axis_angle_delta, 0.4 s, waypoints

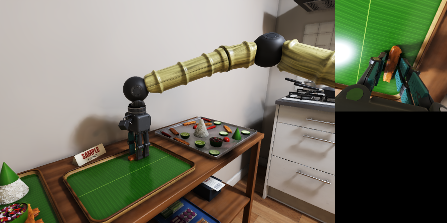R 898 -119 875, 0 -1 -100, 96 -28 0, 34. Camera 490 369 1195, 49 -83 -26, -86 -50 0

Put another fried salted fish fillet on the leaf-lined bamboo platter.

position: -0.3 -1.3 4.3; rotation: 0.09 -0.03 -1.00 0.5
